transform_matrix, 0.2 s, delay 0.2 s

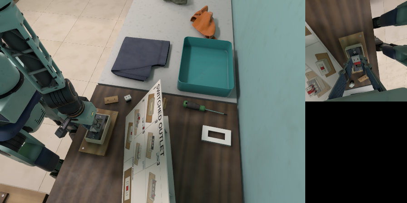R 313 -23 900, 0 15 -99, -100 0 0, 28. Base. Camera 611 -326 1601, -11 54 -83, 98 18 -1
matrix: -0.003 -1.000 0.001 0.313 -0.988 0.004 0.153 -0.023 -0.153 -0.001 -0.988 0.900; gripper: 0.028
base: 0.000 0.000 0.000

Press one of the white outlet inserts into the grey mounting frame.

matrix: -0.003 -1.000 0.002 0.313 -0.988 0.003 0.154 -0.023 -0.154 -0.001 -0.988 0.881; gripper: 0.018
